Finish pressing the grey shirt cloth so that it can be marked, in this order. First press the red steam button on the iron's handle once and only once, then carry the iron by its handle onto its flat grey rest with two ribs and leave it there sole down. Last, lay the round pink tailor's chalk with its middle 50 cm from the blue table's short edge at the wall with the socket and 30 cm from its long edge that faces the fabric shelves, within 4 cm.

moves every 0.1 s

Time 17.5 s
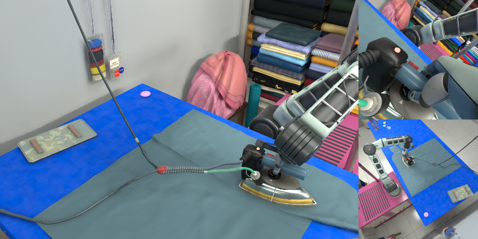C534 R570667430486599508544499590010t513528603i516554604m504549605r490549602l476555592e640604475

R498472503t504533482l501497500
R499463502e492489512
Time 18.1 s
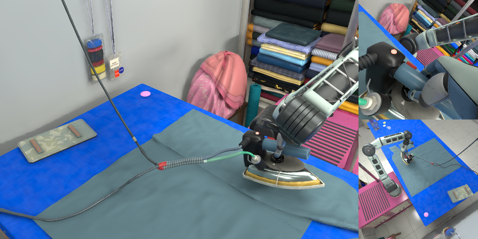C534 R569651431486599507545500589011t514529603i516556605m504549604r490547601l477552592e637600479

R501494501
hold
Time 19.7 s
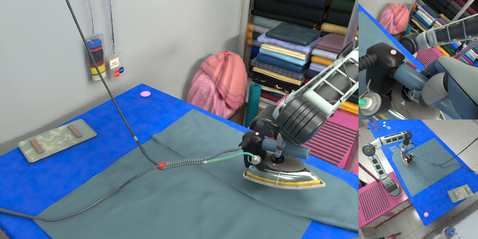C534 R569652431486599507545500589011t514529603i516556605m504549604r490547601l477552592e637600479

hold
R496492503500498500500
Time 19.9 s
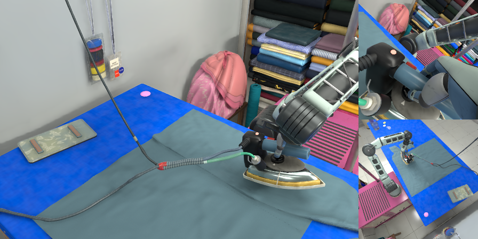C534 R569652431486599507545500589011t514529603i516556605m504549604r490547601l477552592e637600479

R490491506500496500500
R482489511499493500500e488490510
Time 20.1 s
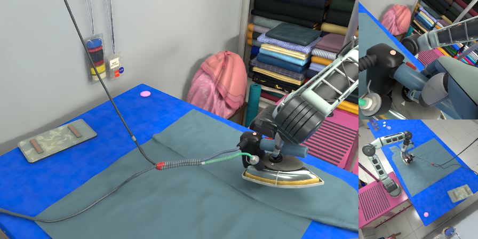C534 R567652432486599507542499591011t514529603i516556605m504549604r490547601l477552592e636600480

R475488515499490501500e484486514
R466487521500487501500e479483519
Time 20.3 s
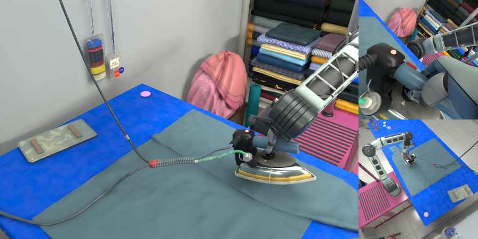C534 R561651435485599505535500594011t514529603i516556605m504549604r490547601l477552592e633597483

R460488525500484501500e475481523
R455488529500482501500e473480529
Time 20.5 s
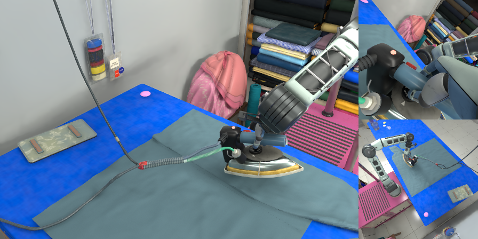C534 R552650440484599503524500597011t514529603i516556605m504549604r490546601l477552592e628593488

R456486529500481502500e473481531
R456486530500481502500e474483533
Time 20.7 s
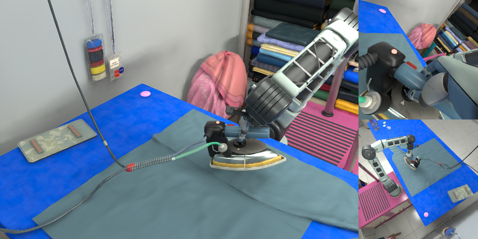C534 R542648446483599501510501599011t514529603i516556605m504549604r490547601l477552592e622589494

R456486531500481501500e477486532
R457485531500482501500e483490527
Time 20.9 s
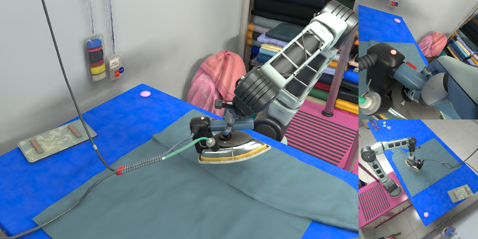C534 R533647453483599498496501600011t514529603i516556605m504549604r490547601l477552592e617586502

R457485531500482502500
R456485531499483502500
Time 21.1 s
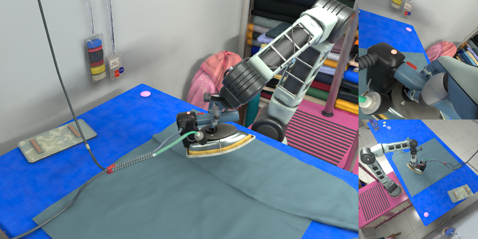C534 R523646459483598496483501599011t514529603i516556605m504549604r490546601l477552592e614584507

R456486531500484502500
R456486529500484502500
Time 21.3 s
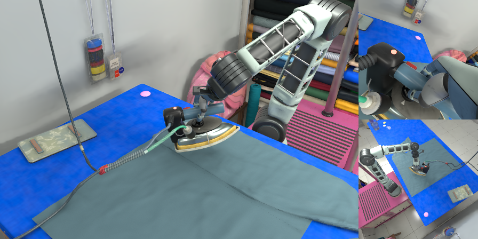C534 R513644466483598494471501596011t514529603i516556605m504549604r490546601l477552592e612583510

R454487528500485502500
R454488526500486502500
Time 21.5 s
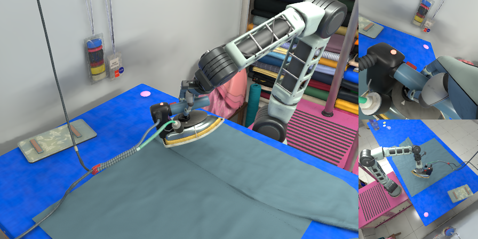C534 R503643472483598492460501592011t514529603i516556605m504549604r490547601l477552592e609582512

R453488525500487502500
R453488522499489501500
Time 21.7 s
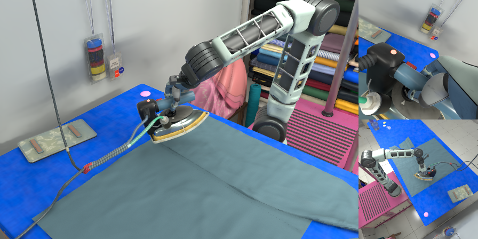C534 R492643477483598490451501587011t514529603i516556605m504549604r490547601l477552592e603581514

R450489520499489501500
R450491517500490502500
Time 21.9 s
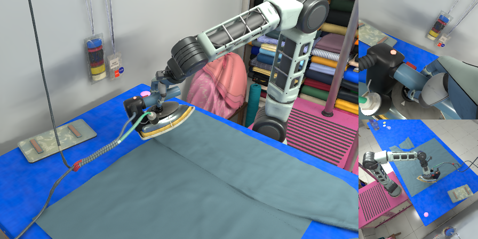C534 R481642481484598488444502583011t514529603i516556605m504549604r490547601l477552592e596580517

R449491516500492502500
R449492513500493501500
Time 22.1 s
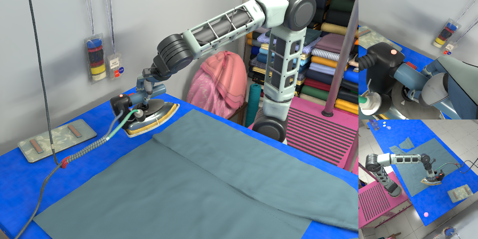C534 R469642484484598487439501579011t514529603i516556605m504549604r490547601l476552592e586580520

R448493511500493501500
R447494508500494501500e445508521
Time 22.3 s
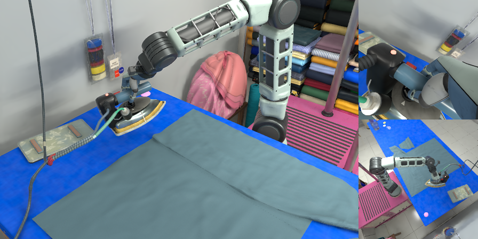C534 R458642487485598486435501576011t514529603i516556605m504549604r490547601l477552592e575581524

R447494507500495501500
R449495506500496501500
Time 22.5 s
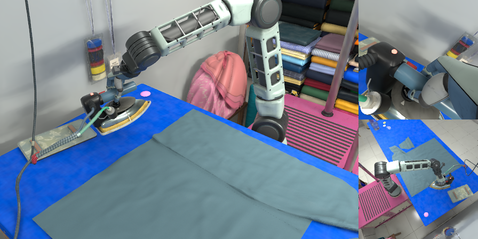C534 R446643488485598485432501574010t514529603i516556605m504549604r490547601l476552592e563584529

R449495503500496501500
R448497501500497501500
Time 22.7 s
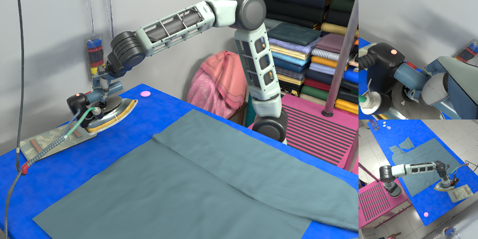C534 R434643489486598485430501572011t514529603i516556605m504549604r490547601l477552592e551587532

R447497500500497501500
R447498499e446527503
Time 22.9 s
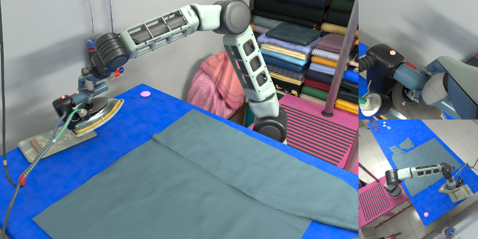C534 R422645489486598485429501570011t514529603i516556605m504549604r490547601l477552592e539592533

R449499498500498502500
R451501498
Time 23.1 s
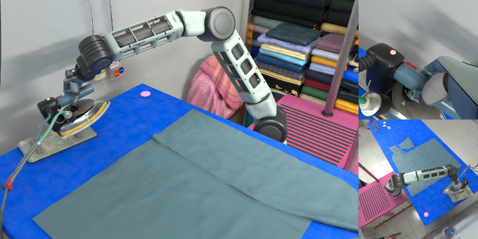C534 R410647488486598484428501569011t514529603i516556605m504549604r490547601l477552592e528599533

R453502497
R461503497
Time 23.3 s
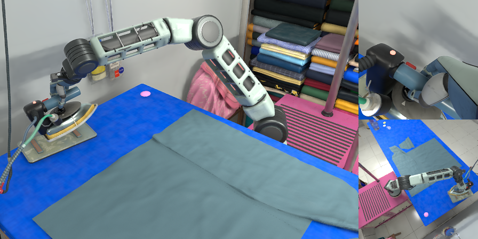C534 R399649487486598484427501569011t514529603i516556605m504549604r490547601l477552592e518606530

R471503498500500501500
R482500498
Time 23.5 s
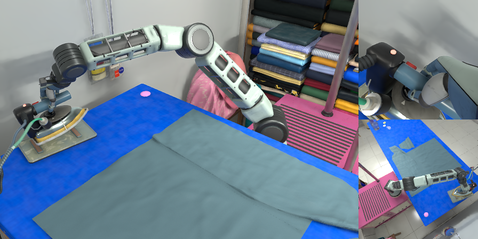C534 R392652486486598484427501569011t514529603i516556605m504549604r490547601l476552592e512611528

R490498499
R496495500
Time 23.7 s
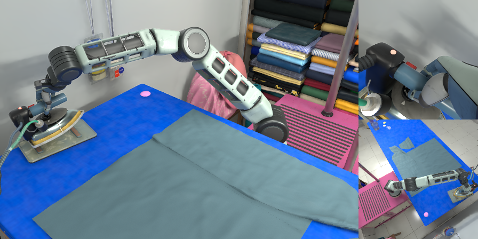C534 R389654486486598484427501569011t514529603i516556605m504549604r490547601l476552592e510613527

hold
hold
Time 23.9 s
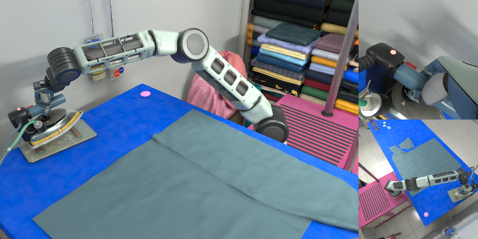C534 R389654486486598484427501569011t514529603i516556605m504549604r490547601l476552592e509614527

hold
hold
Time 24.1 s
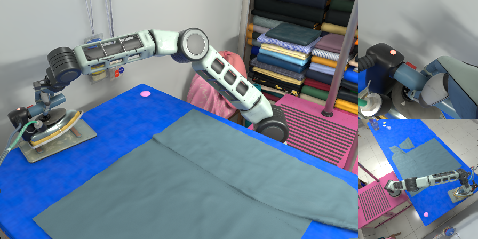C534 R389654486486598484427500569011t514529603i516556605m504549604r490547601l476552592e509614527

hold
hold
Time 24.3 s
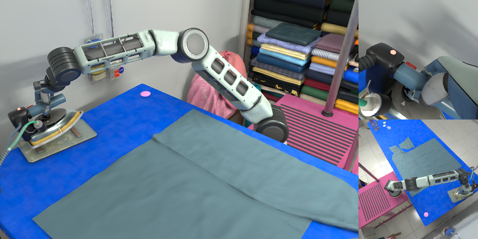C534 R389654486486598484427500569011t514529603i516556605m504549604r490547601l476552592e509614527

hold
hold
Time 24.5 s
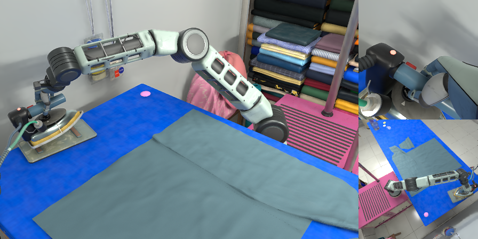C534 R389654486486598484427500569011t514529603i516556605m504549604r490547601l476552592e509614527

hold
hold
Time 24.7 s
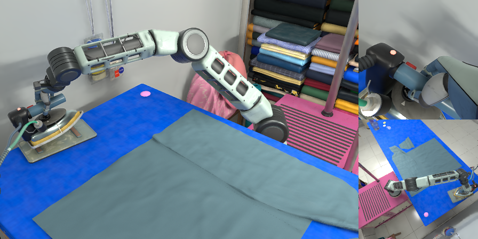C534 R389654486486598484427500569011t514529603i516556605m504549604r490547601l476552592e509614527

hold
hold
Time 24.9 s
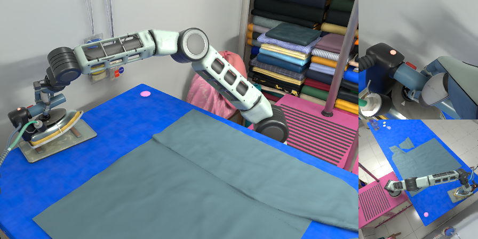C534 R389654486486598484427500569011t514529603i516556605m504549604r490547601l476552592e509614527

hold
R504495502499500502500e501499506
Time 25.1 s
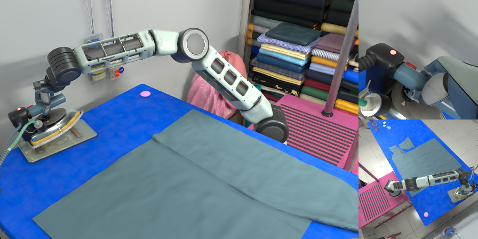C534 R389654486486598484427500569011t514529603i516556605m504549604r490547601l476552592e509614527

R505500502498499503500
R507505503497499504500
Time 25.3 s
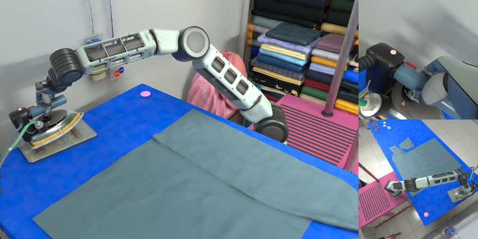C534 R389656486484597482427500568011t514529603i516556605m504549604r490547601l476552592e510613530

R508507503496500504500
R506505503497500503500
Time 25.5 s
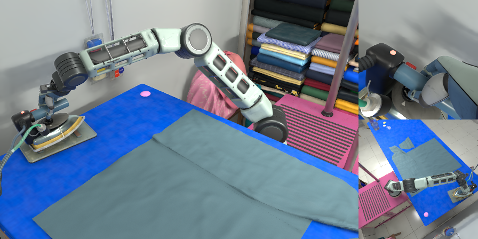C534 R390659486481596479426500568011t513529603i516556605m504549604r490547601l476552592e512611532

R504502503
R503501501500500501500
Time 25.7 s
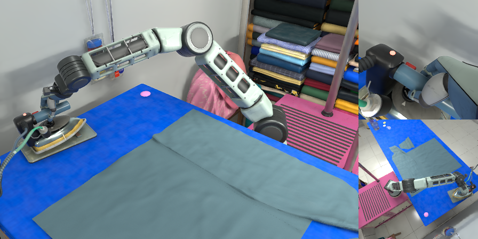C534 R391662487480596478426500568011t513529603i516556605m504549604r490547601l476552592e513610533

R502499500
hold
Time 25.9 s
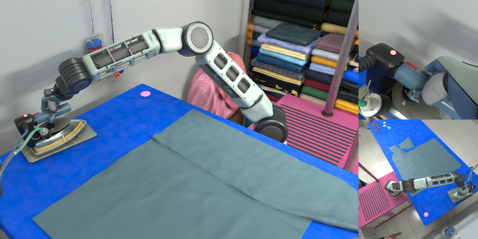C534 R391663487480595478426500568010t513529603i516556605m504549604r490547601l476552592e513610533

hold
hold
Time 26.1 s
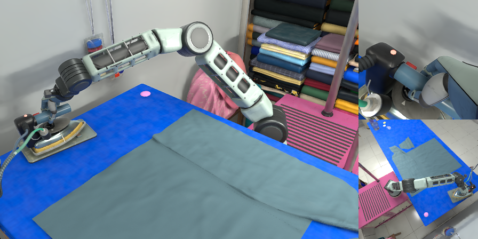C534 R391663487479595478426500568010t513529603i516556605m504549604r490547601l476552592e513610533

hold
hold
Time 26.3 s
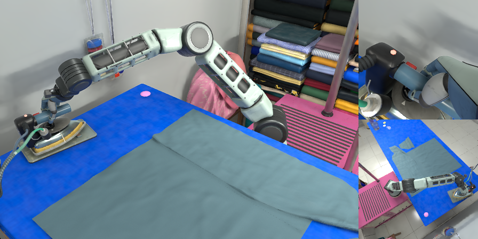C534 R391663487479595478426500568010t513529603i516556605m504549604r490547601l476552592e513610533

hold
hold
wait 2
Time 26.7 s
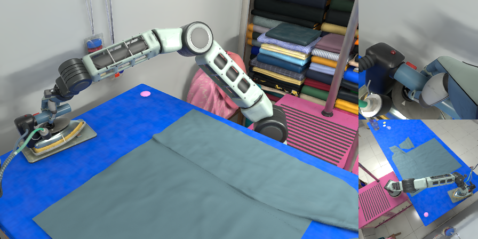C534 R391663487479595478426500568010t513529603i516556605m504549604r490547601l476552592e513610533

R501499500t503522490i501486495m500494497l501498500
Rt501506498i500496499m500499499r500499500l500499500
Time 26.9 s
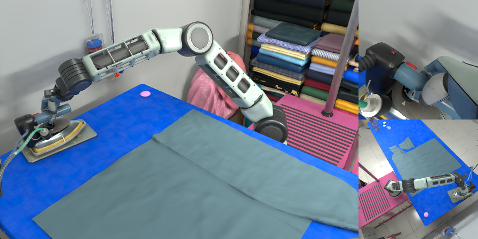C534 R391664487479595478426500568010t513529603i516555605m504548604r490547601l476553592e513610533

Rt500499500i500501500m500501500r500501500l500501500
Rt500498500i499503500m500503500r500503500l500503500
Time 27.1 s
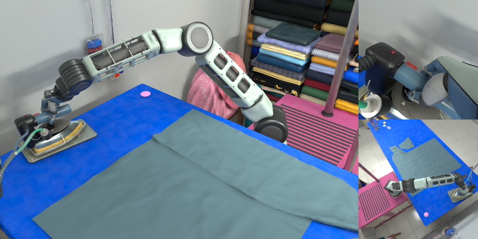C534 R391664487479595478426500568013t513527603i516557605m504549604r490547602l476553592e513610532

Rt500497500i500503500m500504500r500504500
Rt500495500i500505500m500507500r500507500l501507500
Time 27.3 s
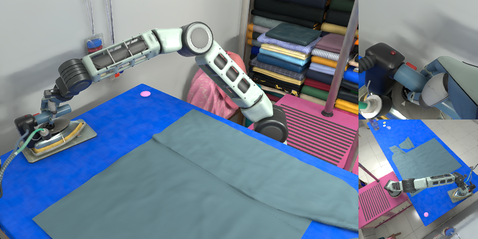C534 R391663487479595478426500568017t513526603i516559605m504552605r490549602l476555592e513610532

Rt500484501i501514500m500515500r500518500l499513500
Rt500483501i501514500m500516500l501513500
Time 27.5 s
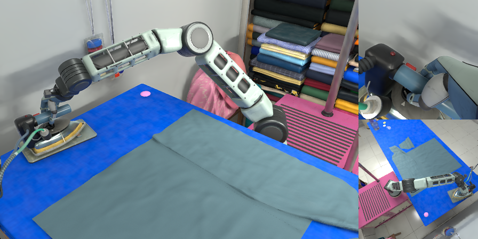C534 R391663487479595478426500568022t513524603i516561605m504555605r490553602l476558592e513610532

Rt500487501i501508500m500515500r500512501
Ri501500500m500507500r500507500l501506499
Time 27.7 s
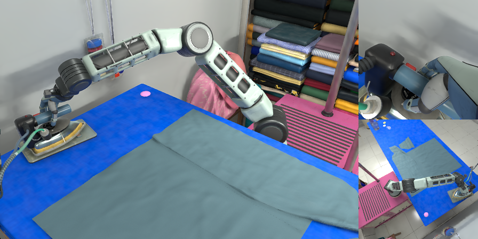C534 R391663487479595478426500568047t513510604i517572605m503568605r490566602l476568592e513610532

Rt500499500m500502500
Ri501498500
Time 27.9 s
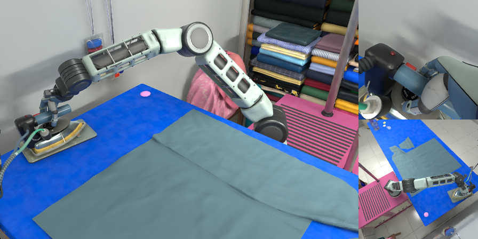C534 R391663487480595478426500568049t513508605i517570605m503571605r490569602l476571592e513610532

hold
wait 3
R502498500
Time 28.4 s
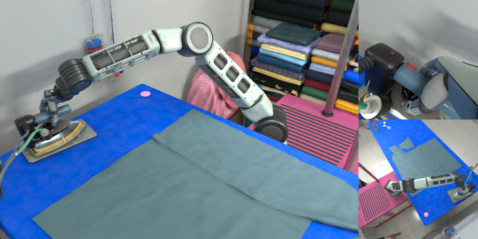C534 R391664487480595478426500568048t513509604i518570605m503570605r490570602l476572591e513610532

R503497499
hold
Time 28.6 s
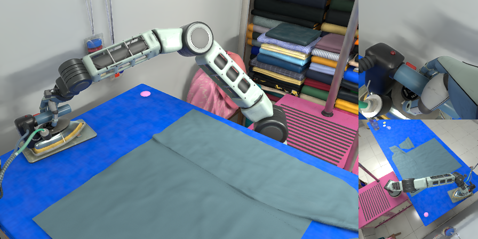C534 R391663487480595478426500568048t513509604i518570605m503570605r490570602l476572591e513610532

hold
hold
R501492501
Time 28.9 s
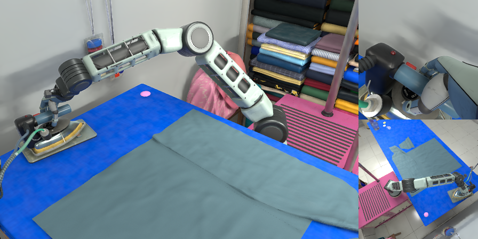C534 R391663487480595478426500568048t513509604i518570605m503570605r490570602l476572591e513610532

R502483502
R504471502
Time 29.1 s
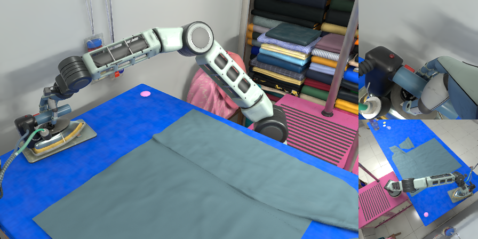C534 R391661487480595478426500568048t513509604i518570605m503570605r490570602l476572591e514610532

R505463504e506495502
R512462511501499500500e512490508
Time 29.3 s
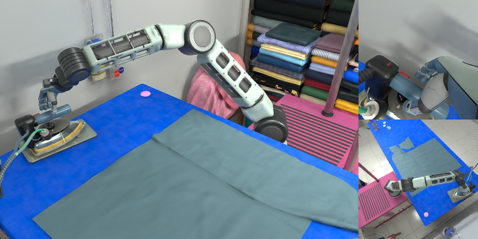C534 R392653488480595478426500568048t513509604i518570605m503570605r490570602l476572591e515609532

R521466521502498499500
R531478529502496498500
